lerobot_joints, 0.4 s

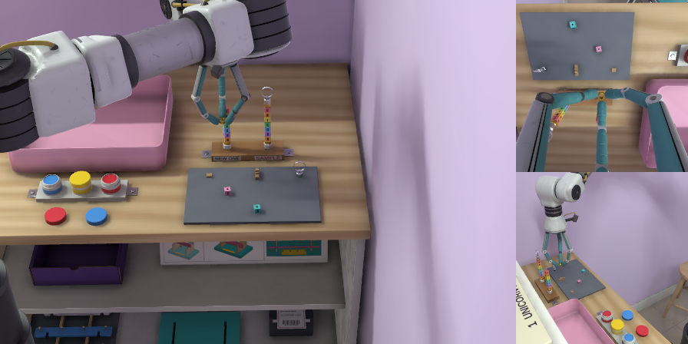R joints 88 20 -113 88 89 -67 -30, 605 -45 148, 0 0 -100, -15 99 0, 12, tips 0 -14 199, 10 6 199, -10 6 199. Torso joints 498. Base. Camera -436 -1002 1231, 58 48 -66, 63 -78 -2
{"j1.pos": 88.0, "j2.pos": 20.4, "j3.pos": -112.5, "j4.pos": 88.2, "j5.pos": 88.6, "j6.pos": -67.0, "j7.pos": -30.1, "grip.pos": 7, "thumb_x.pos": 0.0, "thumb_y.pos": -13.9, "thumb_z.pos": 199.1, "index_x.pos": 10.3, "index_y.pos": 6.3, "index_z.pos": 198.9, "middle_x.pos": -10.5, "middle_y.pos": 5.7, "middle_z.pos": 199.1, "t1.pos": 497.9, "forward.pos": 0.0, "left.pos": 0.0, "turn_left.pos": 0.0}

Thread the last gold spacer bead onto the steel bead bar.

{"j1.pos": 87.7, "j2.pos": 12.8, "j3.pos": -109.9, "j4.pos": 74.8, "j5.pos": 92.6, "j6.pos": -69.6, "j7.pos": -36.6, "grip.pos": 5, "thumb_x.pos": 0.0, "thumb_y.pos": -12.9, "thumb_z.pos": 198.7, "index_x.pos": 9.0, "index_y.pos": 5.4, "index_z.pos": 198.7, "middle_x.pos": -8.4, "middle_y.pos": 4.2, "middle_z.pos": 198.9, "t1.pos": 498.4, "forward.pos": 0.1, "left.pos": 0.0, "turn_left.pos": 0.0}
